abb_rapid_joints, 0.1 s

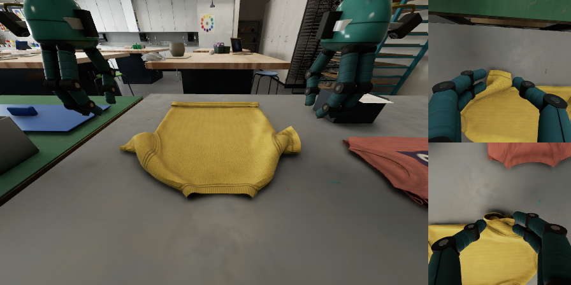R joints 99 69 -80 111 94 -80 -117, 462 -203 102, 0 0 -100, -100 1 0, 41, tips 0 -30 145, 12 29 147, -12 28 147. L joints 100 72 -83 110 -85 79 58, 467 223 104, 0 0 -100, 100 -1 0, 41, tips 0 29 146, 12 -29 147, -12 -29 146. Torso joints 442. Base. Head 0 35. Camera 193 0 198, 82 0 -57, 0 -100 0
T_ROB_R: MoveAbsJ [98.6,69.3,-80.2,110.7,93.7,-80.2,-116.7], vmax, fine, tool0;
T_ROB_R: g_MoveTo 41.2;
T_ROB_R: Set_thumb [0.0,-29.8,145.3];
T_ROB_R: Set_index [11.5,28.9,146.7];
T_ROB_R: Set_middle [-11.5,28.1,147.0];
T_ROB_L: MoveAbsJ [100.2,71.9,-82.9,109.7,-84.8,78.7,58.4], vmax, fine, tool0;
T_ROB_L: g_MoveTo 41.1;
T_ROB_L: Set_thumb [0.0,29.4,145.5];
T_ROB_L: Set_index [11.5,-28.7,146.7];
T_ROB_L: Set_middle [-11.5,-28.8,146.4];
Set_torso [442.2];
Set_base [0.0,0.0,0.0];
Set_head [0.0,35.0];

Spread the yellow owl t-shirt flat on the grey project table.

T_ROB_R: MoveAbsJ [98.0,68.7,-80.4,112.5,92.6,-79.6,-114.4], vmax, fine, tool0;
T_ROB_R: g_MoveTo 33.1;
T_ROB_R: Set_thumb [0.0,-25.1,145.3];
T_ROB_R: Set_index [11.5,23.9,146.7];
T_ROB_R: Set_middle [-11.5,23.5,147.0];
T_ROB_L: MoveAbsJ [99.8,70.8,-83.2,110.4,-85.8,78.1,60.1], vmax, fine, tool0;
T_ROB_L: g_MoveTo 33.0;
T_ROB_L: Set_thumb [0.0,24.9,145.5];
T_ROB_L: Set_index [11.5,-23.7,146.7];
T_ROB_L: Set_middle [-11.5,-24.1,146.4];
Set_base [0.1,-0.1,0.0];
